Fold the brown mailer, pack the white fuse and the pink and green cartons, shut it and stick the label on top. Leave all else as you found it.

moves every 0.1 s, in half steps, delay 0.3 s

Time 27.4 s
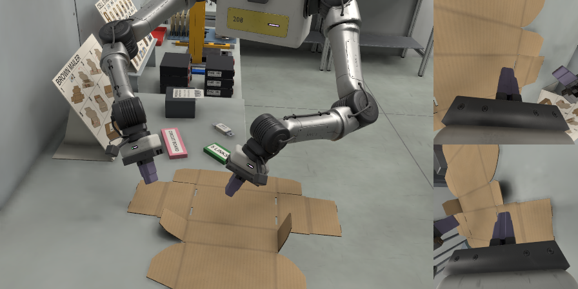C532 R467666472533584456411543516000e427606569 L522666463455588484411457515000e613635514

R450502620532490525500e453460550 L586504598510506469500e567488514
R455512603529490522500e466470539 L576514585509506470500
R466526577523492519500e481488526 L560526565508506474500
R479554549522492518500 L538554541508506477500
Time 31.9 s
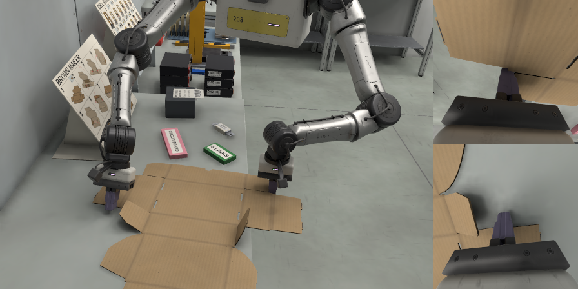C532 R439687464488590458402495517000e444612558 L550692493500600500401500516000e626640523

R502500489501500499500 L514494508
R503488491498502490500 L508456500
R504478493495504482500 L500422486499500501500
R505476491495504476500 L484430452495498514500
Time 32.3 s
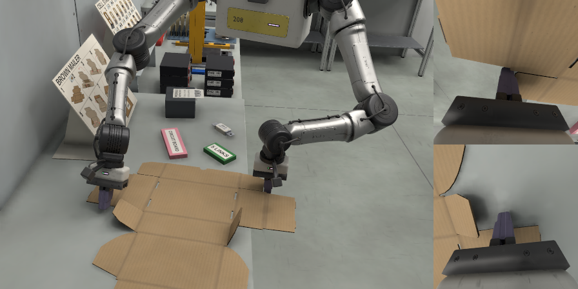C532 R437687463488590458402495517000e446612557 L550691494500600500401500516000e627640523

R514484488495502473500 L476460420492498529500
R519494488495504473500 L471484391490496540500
R522500488494504475500 L465494374486494547500
R518500487495502482500 L458498364485494551500
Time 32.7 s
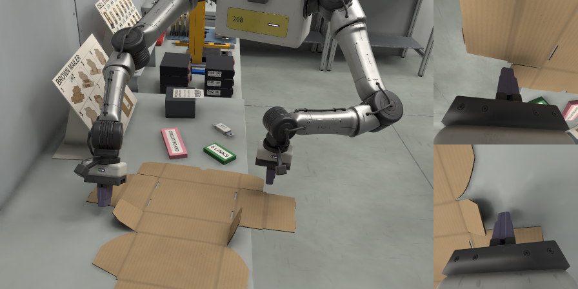C532 R439683462501589455402511519000e444612558 L548679485490599496402491516000e628636519

R511500488497500489500 L453498366483494550500
R507500493 L438498376486494539500
L428498396491496524500
L443498441
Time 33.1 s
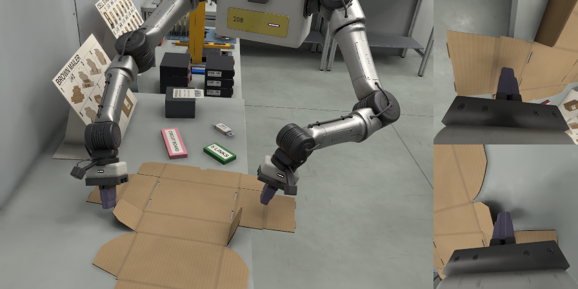C532 R442683459512587452405524520000e447614557 L541678462461591488408463514000e624636518

R497500500 L477500478
R504502501
hold
L500500500499500501500
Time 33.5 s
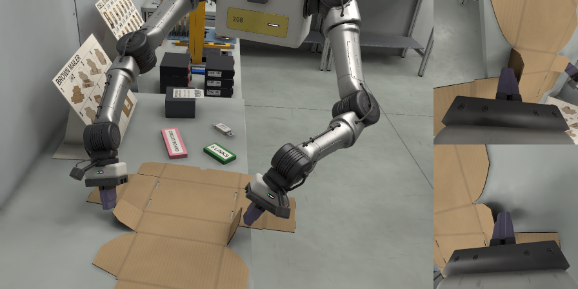C532 R442683459513587452405525520000e449614557 L529677444449584483414450514000e608634513

hold
R497498500
hold
hold
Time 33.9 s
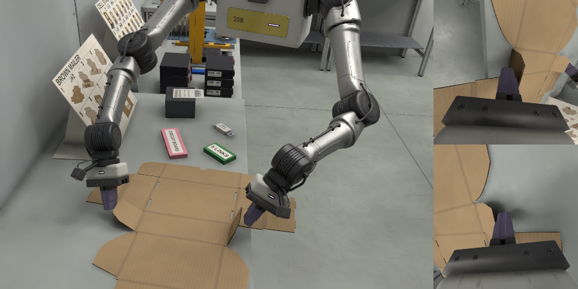C532 R443683459513587452405525520000e449614556 L529678444448584482415450515000e608634513

R499500499
R499500499
hold
R504498498500502497500 L492500500
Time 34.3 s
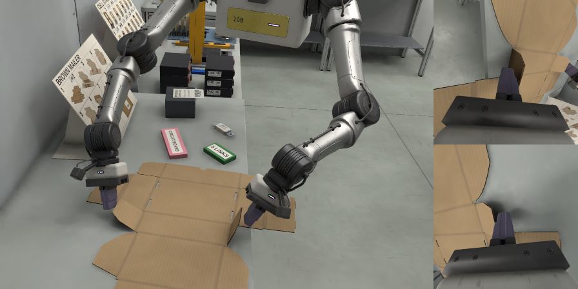C532 R442683459513587452405525520000e449614556 L529678444448584482414450515000e608634513

R513496495500504492500 L475502501
R518492495498502487500 L469502501e477492492
R518488495495500482500 L477500501
R517486497496500477500 L489498500
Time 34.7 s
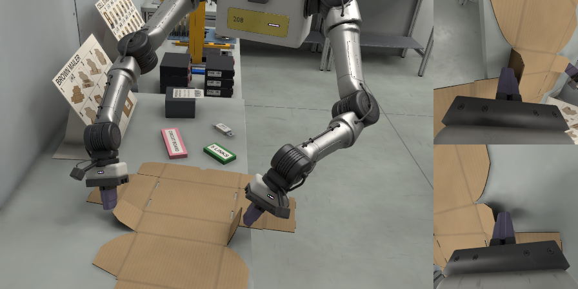C532 R444683458515586452406528521000e449614556 L527678445448584482414450515000e606634513

R516486498496500475500 L490500502
R521482498495500479500 L487500502
R528480496495498485500 L483502503
R534480493497496489500 L482502505
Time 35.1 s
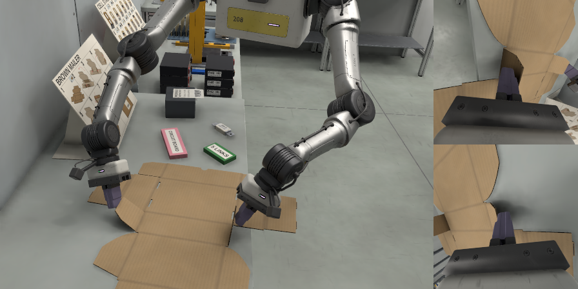C532 R447680457528582449412542521000e450615556 L524678445448584482414450515000e604633512

R537482493496492493500 L480500503
R538488492 L479500502
R537496493497496500500e499498499 L476502502
R542502493 L473508505
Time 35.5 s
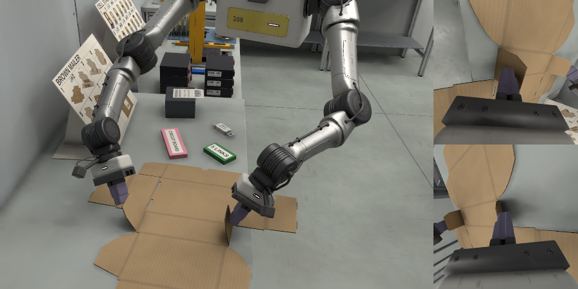C532 R454676456536577448415550517000e448615558 L520678446448584482414450515000e601633512

R546506492 L472512507
R552514491 L472516507
R552526491 L473520505
R545532493 L475520504
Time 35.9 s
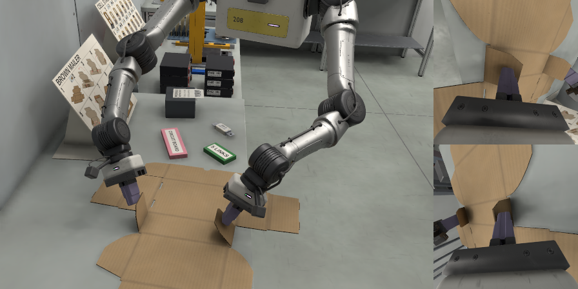C532 R462676455537577448415551514000e449615557 L514679446448584482415450515000e596634512

R538534495 L476518505
R527530495 L482518505
R517526497 L485520505
R510518498 L490516502
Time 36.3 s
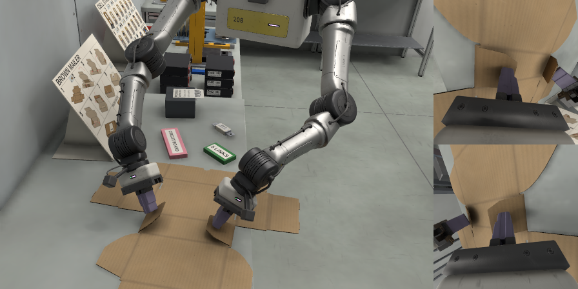C532 R471681453537577448415551514000e455618555 L510683447448584482414450515000e591634513

hold
R503482500 L497486503
R501440501 L497444503
R496412504e416462520 L499412501
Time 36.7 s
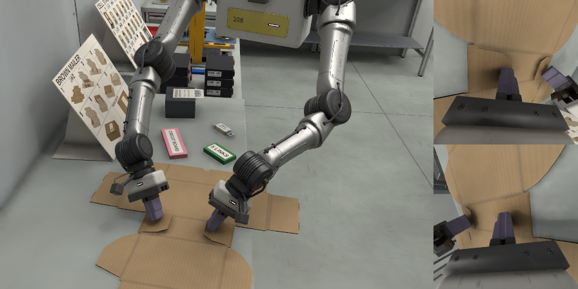C532 R474685452537577448415551515000e462619553 L507685447448584482414450515000e587634514

R489414514 L509412508
R485434533501500501500 L523432525501500499500
R475464570506498503500 L550464555504502496500e575508505
R463488600510496507500 L568486580504502490500e592514513
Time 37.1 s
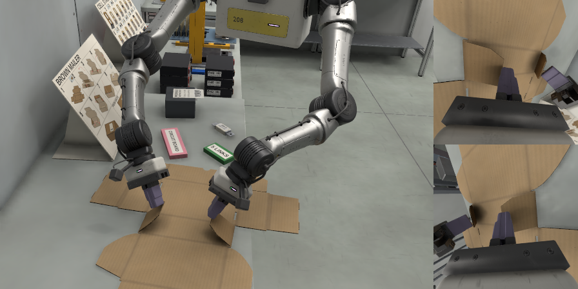C532 R473670453536577447415550515000e448613556 L507671448448584482415450515000e593632511

R454500616519494515500 L579498594507504481500
R451502619527492520500 L584502598509506473500
R450500618530490523500 L586502595510508469500
R448500619532490525500e442460553 L588502596509508467500
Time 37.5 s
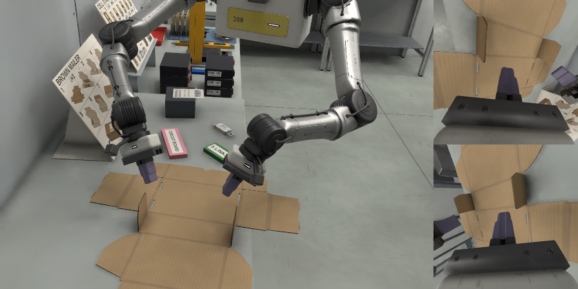C532 R467666472532583454412544516000e429608569 L520666463454588484411456515000e610634513

R449502622532490525500e448458553 L589502598509508467500
R451504616529490525500 L585506594510506469500
R460516595526490522500 L570518577509506473500
R472536567523492516500 L551536556509506476500
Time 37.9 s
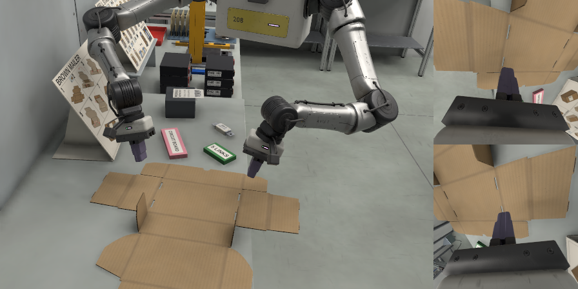C532 R456666497519595475405524517000e416600581 L538666483474596491404476518000e625634517

R484564537523492516500 L531564532509504476500
R489582517522492518500 L517582514508504477500
R497572506516494512500 L507574504504504484500
R499550501509498508500 L504550501503502491500
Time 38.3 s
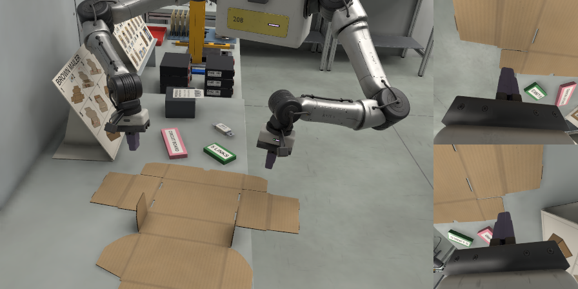C532 R450673512507599492401508514000e413600585 L549673495492600498402493520000e631635520

R499524501e510506490 L501526501
Re503496494
hold
hold
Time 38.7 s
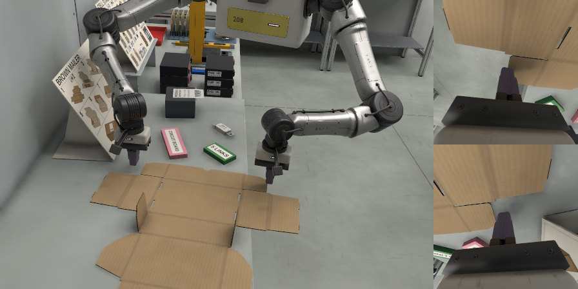C532 R450685513500600500401500512000e418605580 L550685496500600500402500521000e628638521

hold
hold
R501502501
R504502501
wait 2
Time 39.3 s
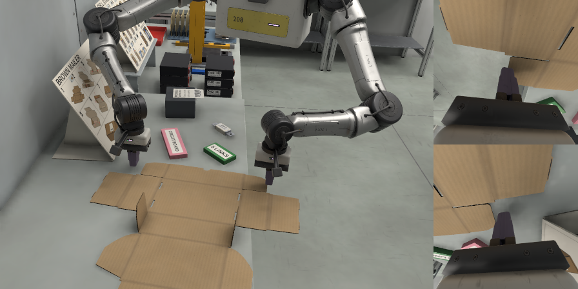C532 R450685513500600500401500512000e418604580 L550685496500600500402500521000e628638522

hold
R506508500 L511508497499502499500
R511518500 L522516494
R511526500 L521524495
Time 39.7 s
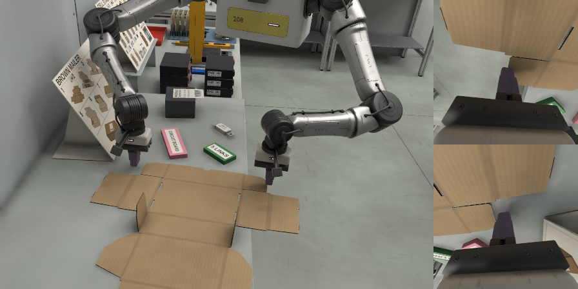C532 R450685513500600500401500512000e418604580 L550685496500600500402500521000e628638522

R507524498 L507524498
R508514497 L489516503
R514506497 L480506503
R516502498 L484500502
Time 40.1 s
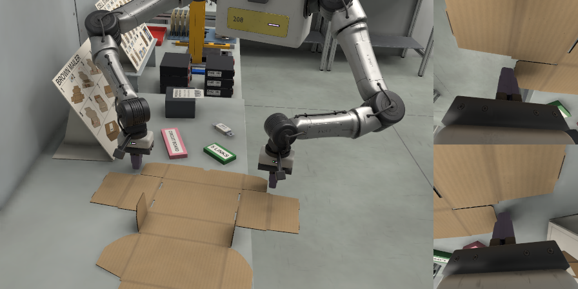C532 R452689513500600500401500512000e420607579 L554688495501600500403501522000e630638523

R513500498
R513492498 L497490503
R510484498497498497500 L496480502499502504500
R508482497484500496500 L490480502488502510500
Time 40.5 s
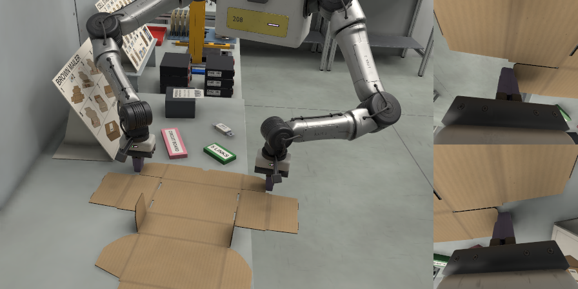C532 R453690512499600500401499513000e421607578 L551690495501600499402501522000e628639523

R508486497470500494500 L490486502475500518500e529496510
R511490502463500490500 L492492506468500522500e536500517
R511492502464500488500 L492492506468498522500
R513490501475506485500 L489490506482494522500
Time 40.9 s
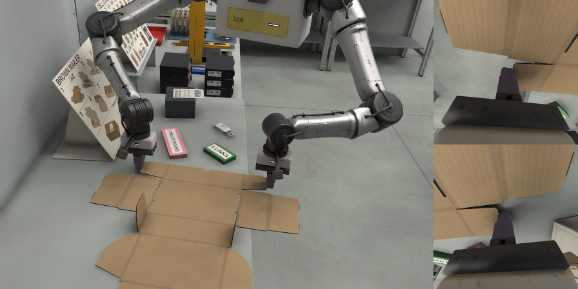C532 R454687512500600493401501513000e418606582 L551687495498600493402499522000e631638523

R513486498488510478500 L487486505496490524500
R514486497495512473500 L487486502505488527500
R516486498498512473500 L486486503508488527500
R523484496496508469500e492498514 L482484505507492531500
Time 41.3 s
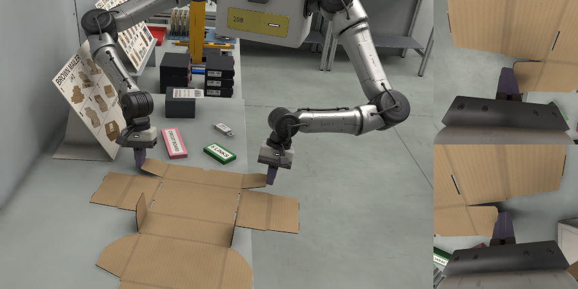C532 R455685513508596473402512516000e413607590 L550685496484596476403488519000e637639527

R530480495495502465500 L473480508507498534500
R539480493493494472500 L464480510505506527500
R542480493495488485500 L458478507502512518500
R541476492 L456478506
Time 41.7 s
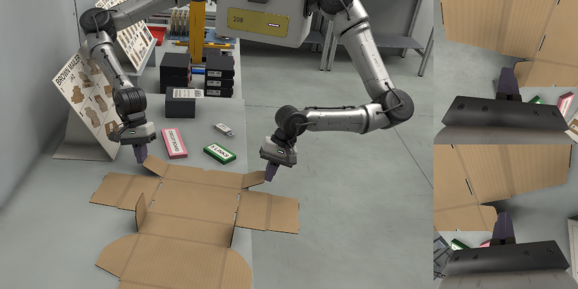C532 R457681512525592469408532522000e412607593 L548681496467592479406468511000e641639530

R539480490500498497500 L459480505
R541488492500500497500 L459488508500500503500
R542498493498500496500 L456498508502500504500
R548506493498500493500 L454508508502500507500
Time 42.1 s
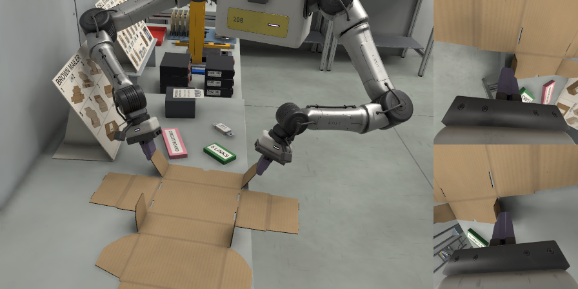C532 R466677510536588469411542516000e413608591 L539677498456588483411458516000e637641529

R549512491498500490500 L451514509502500507500e465516500
R549522491498500490500 L452522510500500508500
R546530492498500490500 L455528507502500510500
R537532493e522520482 L465532508
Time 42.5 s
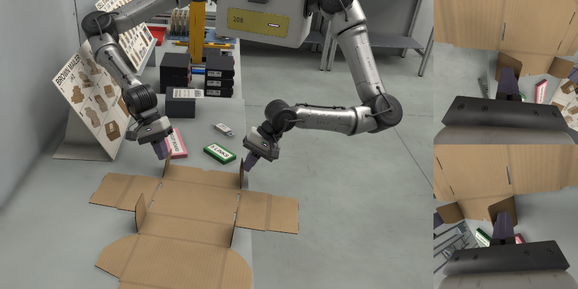C532 R475677509539586468412546515000e416611588 L530677499452586484412455516000e629644529

R525530496 L473530505
R517526497 L483526503
R511522500 L490522502
R506512500 L497514500
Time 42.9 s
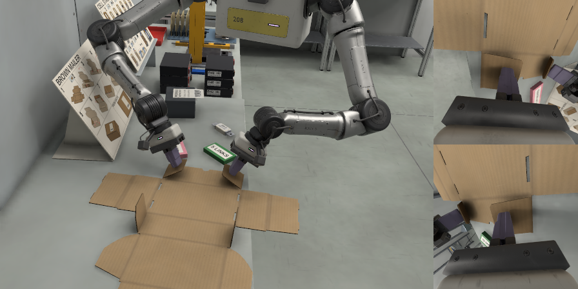C532 R484683507544584468415550515000e420615584 L521683501448584484415450515000e623648531

R506504500 L499498501500500500540
R520476502 L499454501500500500540
R537450505500498500500 L499410501499504499540
R543450510499490504500 L503400497494522492540
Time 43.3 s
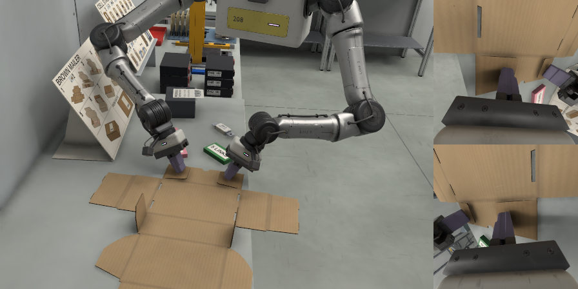C532 R486686507544584468415550515000e422617584 L519686501448584485415450515000e622649531

R540466516496478510500 L501420496491542486540
R538486524496466516500 L501444484490554482540
R536496526496456519500e513478466 L503466467489558479540
R535504527496452521500 L504484452488560478540
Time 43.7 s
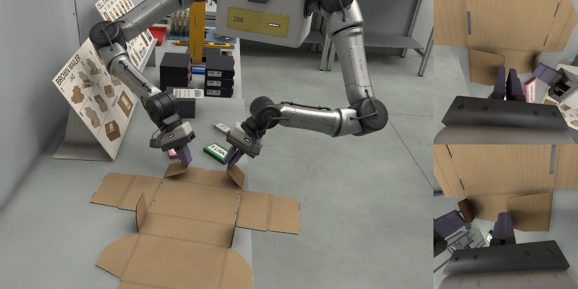C532 R493678509543585470413548510000e422614581 L519670501450586487415454525016e621642523

R532508525496452521500 L504494440488562478540
R533510523495454520500 L504502438488562478540
R536510520495454520500 L504504438488562478532
R539510517496454521500 L504502438488562478500
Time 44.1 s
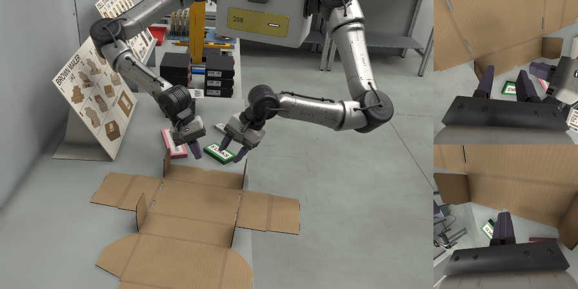C532 R500677514539590480409535480000e425610575 L520663494460592499428470563052e616631512

R539508512496454521500 L505502436487562479500
R538508506496452521500 L504502435487562479500
R540506502495454520500e547480450 L505502436487562476500
R540506499495454520500 L504502435487562476500
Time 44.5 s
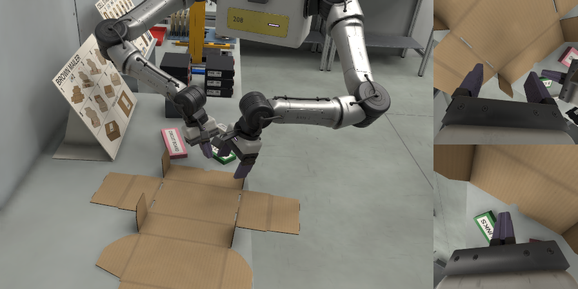C532 R508679518531595489416521449000e432609566 L520664481477597505460486590087e607622505

R538504495495454523500 L504502429487558479500
R538504492496454521500 L503502415491540486500
R539502490495454520500 L503502401494522492500
R538502489495454520500 L500510404
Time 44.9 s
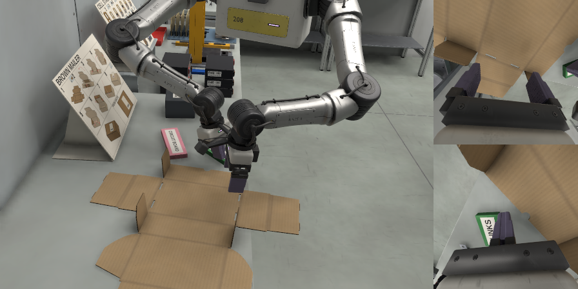C532 R516681518519598494436507423000e442605556 L521665467495600503502497600088e596614501

R539504490495454520500 L496522422
R542504490496462519500 L499552455499500501500
R544504489498472514500 L501576482
R539502490499484507500 L501574499
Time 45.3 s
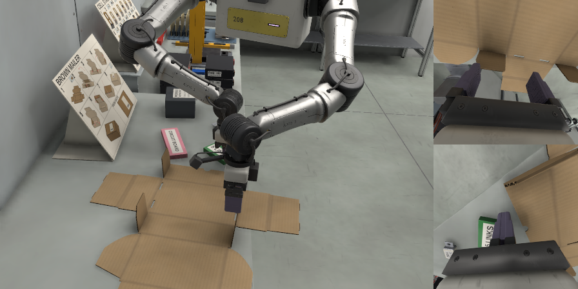C532 R524681516506600494465497406000e455603549 L522666448501600500517500598088e581608500

R531502493 L499554501
R517502497 L497530500
R507500498
hold
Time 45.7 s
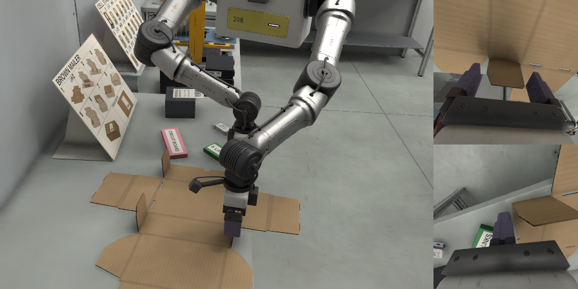C532 R533682514499600493483493402000e465602545 L522679444500600500518500598088e571612505

hold
R500502486499502499500e506494497 L505502510
R499502472 L508502521
R501492473496500499500 L511494521
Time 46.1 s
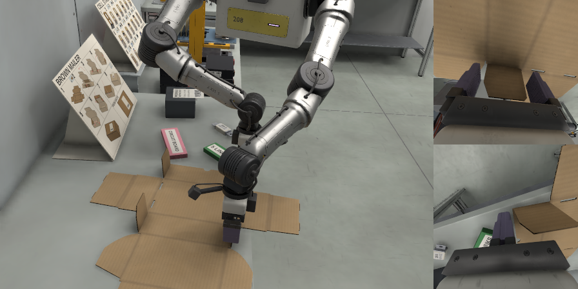C532 R534682514499600493483493402000e465603545 L521682444500600500517500598088e570612505

R498480482492500500500 L506482517e541498486
R492474479486502503500 L502476521
R492472473482502505500 L502472527
R490472466476500505500 L504472534
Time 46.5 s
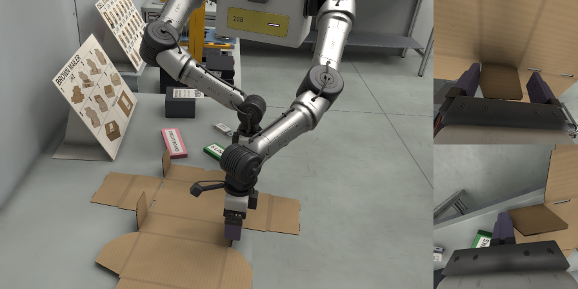C532 R535681510500600492483492402000e466601544 L523680446500600499517501598089e579614503

R489472459470500505500 L505474541
R487476452469500507500 L509478549
R487480447469502507500 L510482553504500498460
R485484437470502505500 L510490556504502498460
